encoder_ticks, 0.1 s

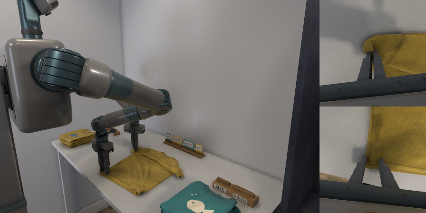R joints 71 -2 -121 112 -121 72 -63, 314 79 17, 0 0 -100, 15 -99 0, 35. L joints 83 28 -125 93 -100 53 -79, 580 178 20, 0 0 -100, 50 -87 0, 6. Torso joints 841. Base. Camera -114 -859 582, 64 73 -22, 75 -66 -2
2854,2020,667,3326,670,2864,1332,35,2992,2362,628,3102,908,2647,1144,6,841,0,0,2048

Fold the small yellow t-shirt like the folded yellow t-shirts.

2851,2020,665,3322,668,2862,1330,35,2992,2362,628,3102,908,2647,1144,7,841,0,0,2048
